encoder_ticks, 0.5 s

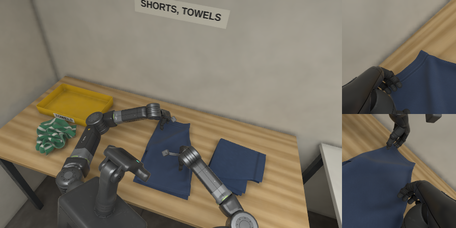R joints 119 34 -83 110 80 -71 48, 526 -25 83, -3 4 -100, 84 55 0, 70, tips 15 5 124, 21 89 125, 4 89 125, -13 90 121, -28 91 108. L joints 107 37 -69 92 55 -93 62, 661 201 82, 3 -1 -100, -97 -26 -3, 46, tips 15 -16 124, 21 -77 125, 4 -78 125, -13 -78 122, -27 -80 109. Torso joints 105. Base. Camera -36 -334 1010, 59 42 -69, 64 -77 8
3405,2436,1106,3305,2954,1235,2594,70,15,5,124,21,89,125,4,89,125,-13,90,121,-28,91,108,3266,2474,1260,3090,2674,988,2754,46,15,-16,124,21,-77,125,4,-78,125,-13,-78,122,-27,-80,109,105,0,0,2048

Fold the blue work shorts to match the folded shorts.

3370,2408,1110,3192,2974,1275,2458,73,15,3,124,21,90,125,4,91,125,-13,91,121,-28,93,108,3262,2515,1284,3313,2726,858,2931,64,15,-7,124,21,-86,125,4,-86,125,-13,-87,122,-27,-87,109,105,0,0,2048
